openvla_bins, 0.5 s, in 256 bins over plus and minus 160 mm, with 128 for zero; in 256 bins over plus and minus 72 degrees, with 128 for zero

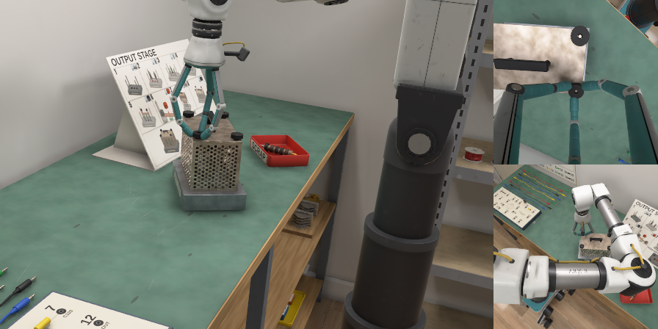R -100 -68 1230, -10 93 36, -23 33 -92, 19, tips 0 -14 197, 12 10 198, -17 6 198. Base. Camera 560, 9 -93 -36

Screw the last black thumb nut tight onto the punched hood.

128 127 128 126 149 136 36 128 116 131 145 138 134 105 136 136 128 128 128
